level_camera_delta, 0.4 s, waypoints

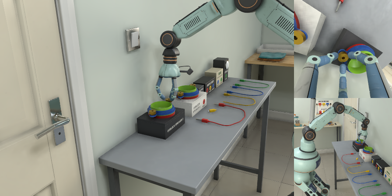R 73 443 1269, -7 99 -13, -53 -15 -84, 31, tips 0 -23 146, 21 11 146, -20 11 145. Base. Camera 566, -2 33 94, 100 5 0

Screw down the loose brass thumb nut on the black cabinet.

R481490491514501493504t500497501i501500500m499501501 B500500500
